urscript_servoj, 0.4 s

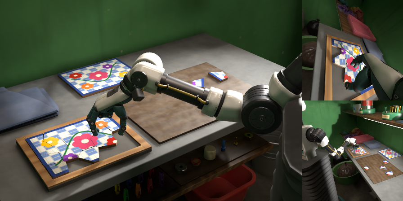R joints 27 -2 79 7 -68 -13, 599 -193 924, 4 0 -100, 97 22 4, 54, tips 15 13 125, 24 83 126, 6 81 125, -10 40 66, -21 39 59. Torso joints 454. Base. Camera 218 756 1599, 23 -84 -49, -97 -25 -1
servoj([0.4780, -0.0296, 1.3833, 0.1136, -1.1860, -0.2317])
rq_move(111)
set_thumb([0.015, 0.013, 0.125])
set_index([0.024, 0.083, 0.126])
set_middle([0.006, 0.081, 0.125])
set_ring([-0.010, 0.040, 0.066])
set_little([-0.021, 0.039, 0.059])
set_torso([0.454])
set_base([0.000, 0.000, 0.0000])

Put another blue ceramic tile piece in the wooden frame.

servoj([0.2851, 0.3332, 1.6539, 0.6543, -1.3394, -0.4875])
rq_move(107)
set_thumb([0.015, 0.012, 0.124])
set_index([0.024, 0.082, 0.126])
set_middle([0.006, 0.082, 0.125])
set_base([0.000, 0.000, 0.0003])
